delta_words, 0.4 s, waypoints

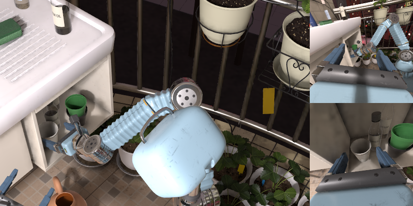R -299 1337 1057, -70 42 58, 64 0 77, 86. L -289 1094 700, 32 7 94, 89 33 -32, 94. Camera 1432, 2 74 67, 100 -3 0

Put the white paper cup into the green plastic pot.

R left 41 down 22 away 33 tipaway 5 tipleft 7 L right 0 tipaway 0
